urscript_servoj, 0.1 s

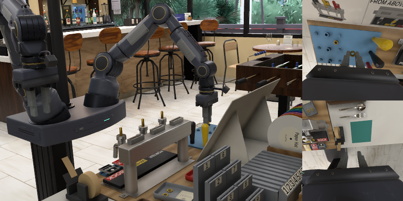R joints 1 15 -22 86 -14 73 -19, 430 -411 312, 0 0 -100, 0 -100 0, 30. L joints 14 42 -6 90 -22 43 -2, 501 350 86, 1 0 -100, 0 -100 0, 16. Torso joints 573. Base. Camera 1292 -951 579, -63 74 -25, 77 64 -4
servoj([0.0170, 0.2547, -0.3814, 1.5010, -0.2444, 1.2778, -0.3264]) # right
rq_move(186) # right
servoj([0.2423, 0.7387, -0.1045, 1.5646, -0.3876, 0.7560, -0.0409]) # left
rq_move(217) # left
set_torso([0.573])
set_base([0.000, 0.000, 0.0000])

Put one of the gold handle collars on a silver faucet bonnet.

servoj([0.1148, 0.6308, -0.1134, 1.6746, -0.3908, 0.8005, 0.0667]) # left
rq_move(254) # left
